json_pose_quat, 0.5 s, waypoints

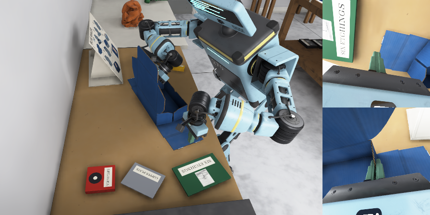R 513 -135 48, 77 -3 -64, -4 -100 0, 3. L 522 295 61, 0 -7 -100, -5 -100 7, 0. Base. Camera 992 829 841, -39 -65 -66, -87 49 3
{"right": {"position": [0.513, -0.135, 0.048], "rotation": [0.008, 0.905, -0.020, 0.424], "gripper": 0.003}, "left": {"position": [0.522, 0.295, 0.061], "rotation": [0.035, 0.999, -0.023, -0.001], "gripper": 0.000}, "base": [0.000, 0.000, 0.000]}

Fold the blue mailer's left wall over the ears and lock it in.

{"right": {"position": [0.510, -0.134, 0.033], "rotation": [0.009, 0.910, -0.016, 0.414], "gripper": 0.004}, "left": {"position": [0.525, 0.282, 0.012], "rotation": [0.002, 1.000, -0.027, -0.001]}}
